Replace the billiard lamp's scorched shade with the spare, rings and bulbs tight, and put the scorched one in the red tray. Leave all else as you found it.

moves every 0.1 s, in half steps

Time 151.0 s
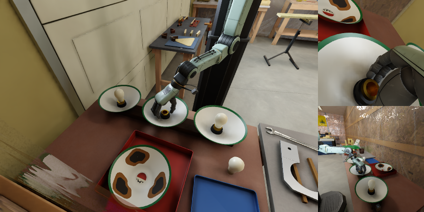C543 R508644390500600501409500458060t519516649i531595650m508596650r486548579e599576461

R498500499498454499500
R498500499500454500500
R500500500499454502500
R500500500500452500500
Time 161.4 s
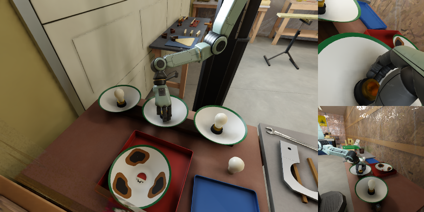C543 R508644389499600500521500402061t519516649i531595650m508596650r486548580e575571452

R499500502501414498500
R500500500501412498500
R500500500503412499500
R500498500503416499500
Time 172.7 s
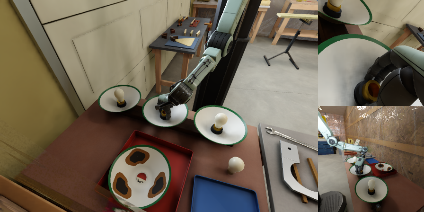C543 R508645389500600500469500595044t513522648i532584650m508586650r486551568e574565427

R500498500500502500500t502503500i500499500m500498500
Rt500499500i500501500m500501500
hold
Rt501500500i500501500m500501500
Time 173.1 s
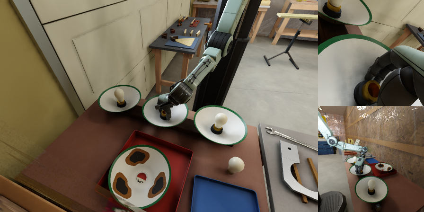C543 R508645389500600500469500595048t512520648i532586650m508588650r486551568e574564427

Rt501499500i500501500
Rt501496500i500504500m500504500
Rt504493500i499509500m500508500r500498505
Rt506492501i499511500m500510500r500499506
R500492500t505496501i499509500r500499506
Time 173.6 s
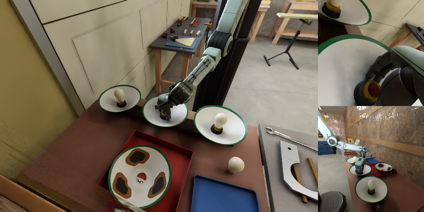C543 R508645389500600500469500595063t516513648i531595650m509596650r487550572e573564426

R503482499t503503501i500501500m500500499r500499506
R503466499t502502500i500501500m500501500r500499506
R504450498500498500500t501498500i500503500m500503500
R514446490496490507500
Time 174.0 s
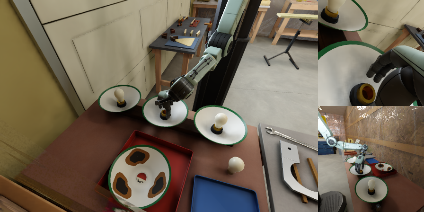C543 R508637389500600500469500595066t519513649i531599650m509599650r487549579e575565428

R528448478492478516500
R542452468489468524500
R557458451483456530500
R572464437481446530500
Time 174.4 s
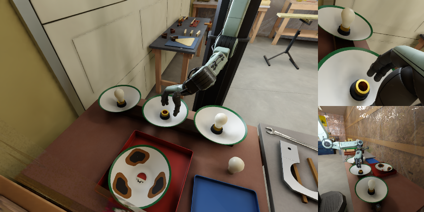C543 R516626381484598488447501585071t519511649i531601650m509601650r486549579e588572438

R577472428484442525500
R576482423487442520500
R575490420492442516500
R576494418495442511500
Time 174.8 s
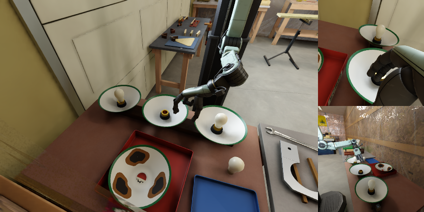C543 R533621364477593471416497554071t519511649i531601650m509601650r486549579e599575449

R574498417500442507500
R574500417505442503500
R576502415509440501500
R575502413512438500500
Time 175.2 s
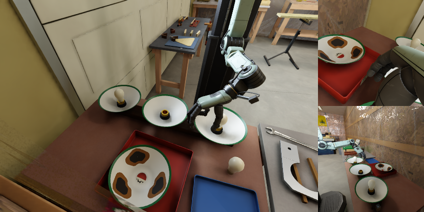C543 R550621346488594467401492513071t519511649i531601650m509601650r486549579e601575449

R575506413517438499500
R575510413522436500500
R572512413526436500500
R569514418528440501500
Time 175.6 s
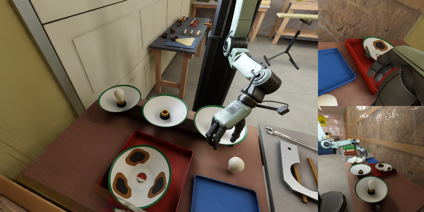C543 R566623327500598481406493465071t519511649i531601650m509601650r486549579e601573438

R560514432525450502500
R549514446521460504500
R534510462515472503500
R520504480509482501500
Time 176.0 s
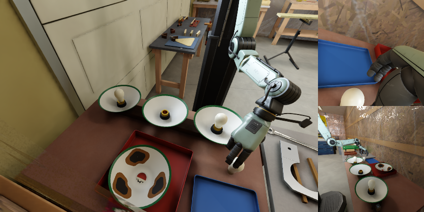C543 R577626316500600499421499438071t519511649i531601650m509601650r486549579e601568425

R510502492
hold
hold
hold
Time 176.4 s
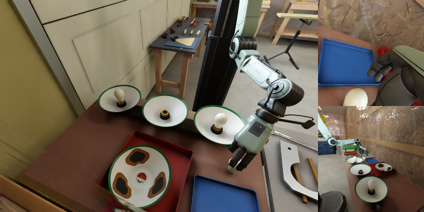C543 R578626315500600500424500435071t519511649i531601650m509601650r486549579e602568424

R499508502
R499518502t501501500i500499500m500498500
R501532503t501504500i500495500m500495500
R501540503499498502500
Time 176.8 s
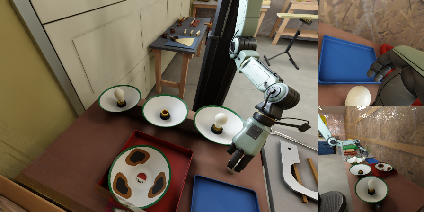C543 R578632315500600500424500435066t520513649i531598650m509598650r486549579e601568424

R502544504i500495500m500495500
R503544502t500503500i500495500m500495500
R500534500t500504500i500495500m500495500
R500522500i500495500m500495500
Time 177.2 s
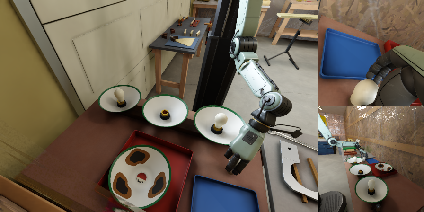C543 R578640315500600500424500435056t520517649i531592650m509592650r486549579e602568424

R499510502t500504500i500494500m500495500
Rt500504500i500494500m500495500
Rt500500499i500494500m500494500
Rt500505499i499498499m500498499
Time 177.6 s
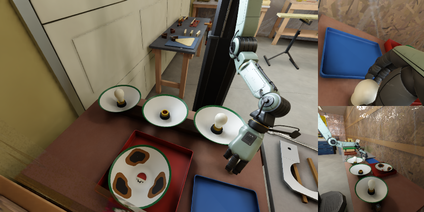C543 R578641316500600500424499435051t520516649i531587650m509587650r486549579e602568424

Rt501514498i499496499m499496498r500500497
Rt501523496i499493498m499494497
R500498500t501522496i499491498m500492497r500500496
R500488500t501522497i499488498m500489498r500500497
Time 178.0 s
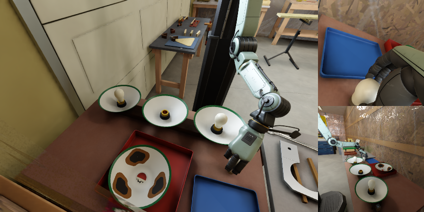C543 R578640316500600500424500435048t519520648i531588650m508588649r487549576e602568424

R500474500r500500497
R492456505496496502500r500500497
R481442511493488507500i499489498m500490497r500501497
R464438527486478515500
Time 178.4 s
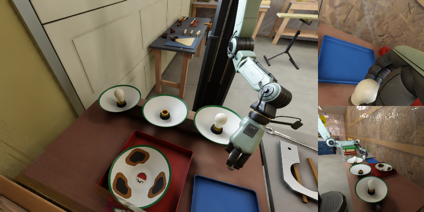C543 R575630317496600495429494430048t519520649i531587650m508587650r486550572e601570428

R447442542478468519500t502522496r500501497
R438450553478464519500
R434454555481464519500r500501497
R439464554485468516500
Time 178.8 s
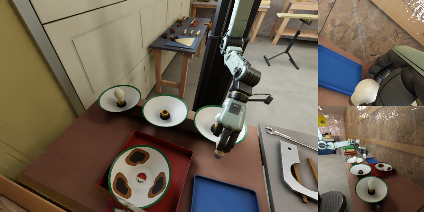C543 R561619328486596478452473417048t519520649i531587650m508587650r486551568e600575449

R446472551489472514500
R451474547492474512500
R455476545495476511500
R455480547499476509500
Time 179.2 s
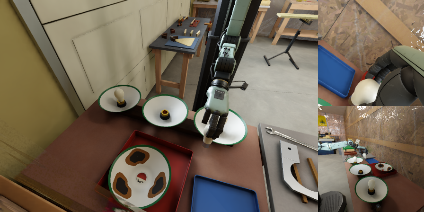C543 R551613338483594469472466410048t519520649i531587650m508587650r486551568e602576461

R455482547500476507500
R454484549502476508500
R452484552503474509500
R450484560506470509500
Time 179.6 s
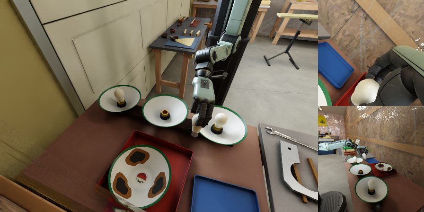C543 R540609350483593467492466406048t519520649i531587650m508587650r486551568e602576463

R442484568511466509500
R436486573513462509500
R434494577516458505500
R433500578521454501500
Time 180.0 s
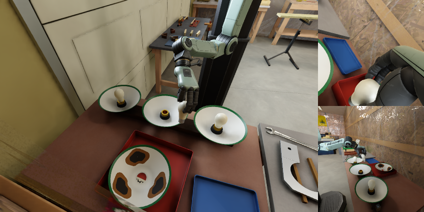C543 R527607366487595471523474406048t519520649i531587650m508587650r486551568e595576458

R433508578525452497500
R433514576529452495500
R435522572535448494500
R444528566537446495500
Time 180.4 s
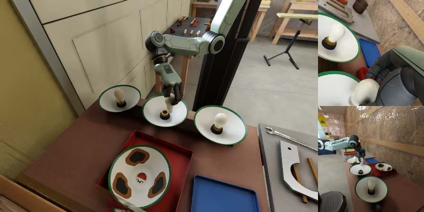C543 R513611384497599488557492418048t519520649i531587650m508587650r486551568e572570449

R461532546528448497500
R479532525520452499500
R494528510512460500500t503522496r500501499
R501520503506472499500
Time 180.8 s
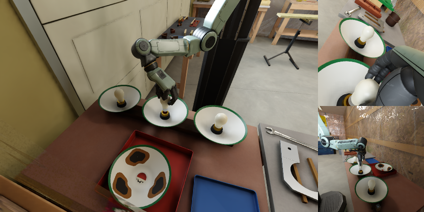C543 R509618389500600499581499441048t520520649i531587650m508587650r486552567e558563442

R503510499503486499500
hold
hold
hold
R498502499
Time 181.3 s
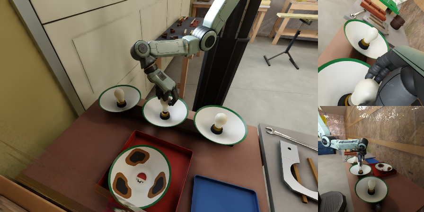C543 R509618389501600500583499444048t520520649i531587650m508587650r486552567e557562441

R497506498502500501500
R497508498
R498508499
R500508500
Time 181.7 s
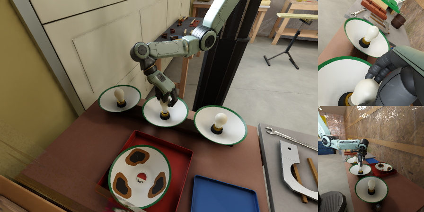C543 R508620389500600501583500444048t520520649i531587650m508587650r486552567e556562440

R500510500499500502500
R500510500
R502510501
R500500500
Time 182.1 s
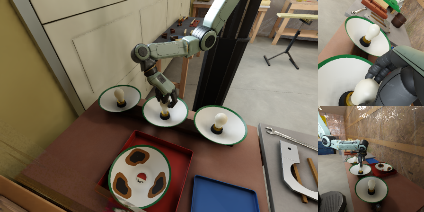C543 R508622389500600500583501444048t520520649i531587650m508587650r486552567e557562440

hold
hold
hold
hold
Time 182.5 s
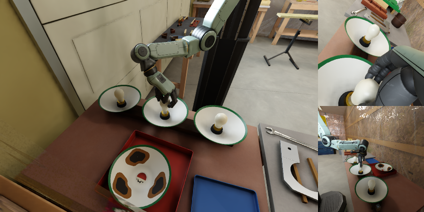C543 R508621389500600500583500444048t521520649i531587650m508587650r486552567e557562440

hold
hold
R500502500
hold
R502500501
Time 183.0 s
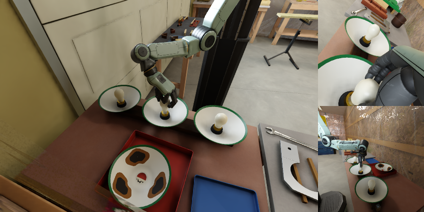C543 R508622389500600500583500444048t521520649i531587650m508587650r486552567e557562440

hold
R503500502
R501500503
Rt500522496
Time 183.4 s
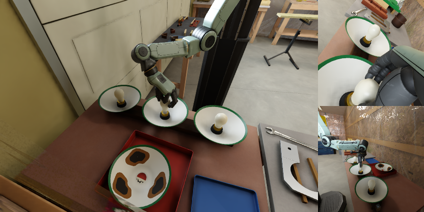C543 R509622389500600500583500444048t520520649i531587650m508587650r486552567e557562441

R496500502
R496500502
hold
R496500500
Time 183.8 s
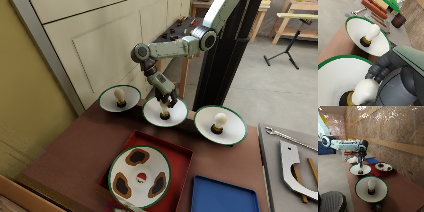C543 R508622389500600500583500444048t519520649i531587650m508587650r486552567e556562441

hold
R497500498
R498500496
hold
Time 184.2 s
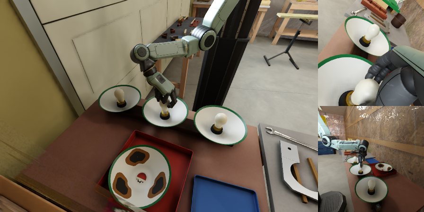C543 R508622389500600500583500444048t519520649i531587650m508587650r486552567e556561440

R499500497
R502500497
R503500499500500500500
R503500499
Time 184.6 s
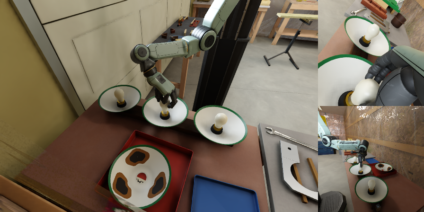C543 R508622388500600500583500444048t519520649i531587650m508587650r486552567e556562440

R502500501
R501500503
hold
R499500502
Rt502522496i498489498
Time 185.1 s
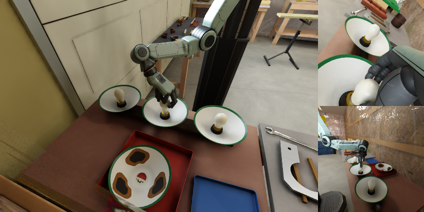C543 R508622389500600500583500444048t519520649i531587650m508587650r486552567e556562440

hold
hold
hold
R500502500
R500506500
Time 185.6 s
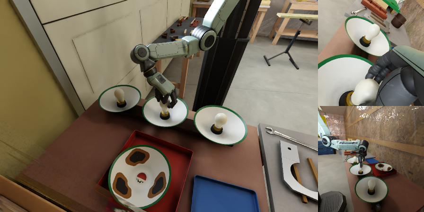C543 R508622389500600500583500444048t520520649i531587650m508587650r486552567e556562440

R500508500
R499508502
R499508502
R497508501
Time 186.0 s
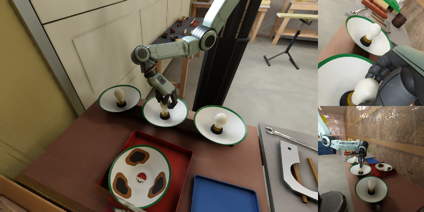C543 R508624389500600500583500444048t521521649i531588650m508588650r486552567e556562440

R498500499
hold
R497502501
hold
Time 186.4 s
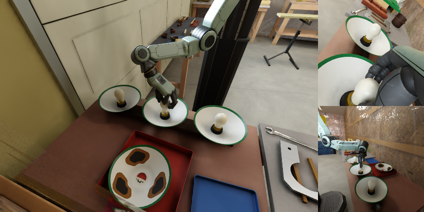C543 R508624389500600500583500444048t521521649i531588650m508588650r486552567e556562440

hold
hold
hold
R496502500500518500500
R496502500500544500500
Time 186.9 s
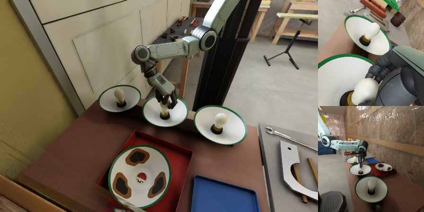C543 R508624389500600500580500440048t521521649i531588650m508588650r486552567e557563441

R496502500499566502500t500520496
R496502500499580502500
R494502501500588500500
R494502501500590500500
